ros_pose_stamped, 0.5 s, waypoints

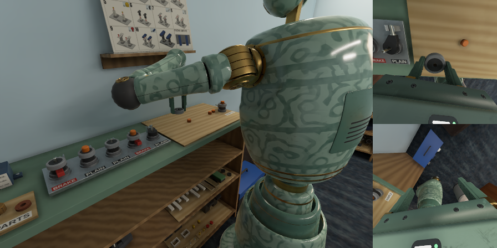R 409 -377 177, 0 0 -100, -38 -93 0, 110. L 389 286 109, 0 0 -100, 8 -100 0, 48. Base. Camera -303 610 371, 81 -43 -40, -47 -88 -2
right_pose: {position: {x: 0.4095, y: -0.3770, z: 0.1775}, orientation: {x: -0.981, y: 0.191, z: 0.002, w: 0.001}}
right_gripper: {position: 0.1100}
left_pose: {position: {x: 0.3889, y: 0.2861, z: 0.1091}, orientation: {x: 0.999, y: 0.038, z: -0.002, w: 0.001}}
left_gripper: {position: 0.0482}
base: {forward: 0.0000, left: 0.0000, turn_left: 0.000}

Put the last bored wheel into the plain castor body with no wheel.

right_pose: {position: {x: 0.4087, y: -0.3774, z: 0.1782}, orientation: {x: -0.982, y: 0.190, z: -0.001, w: 0.002}}
left_pose: {position: {x: 0.3720, y: 0.4065, z: 0.1051}, orientation: {x: 0.999, y: 0.039, z: -0.001, w: -0.002}}
left_gripper: {position: 0.0382}
base: {forward: 0.0001, left: 0.0000, turn_left: -0.001}
